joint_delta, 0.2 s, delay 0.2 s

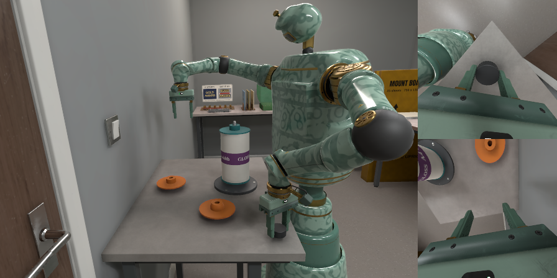R joints 119 52 -114 94 -107 102 -71, 494 -311 289, 0 1 -100, 98 -21 0, 66. L joints 76 64 -118 130 73 -76 28, 275 269 24, -1 0 -100, 95 32 -1, 47. Torso joints 380. Base. Camera 580 888 504, -16 -95 -27, -98 18 -4

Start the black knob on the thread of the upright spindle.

R500500500499500500499500 L603478548562667392664494 B500500500
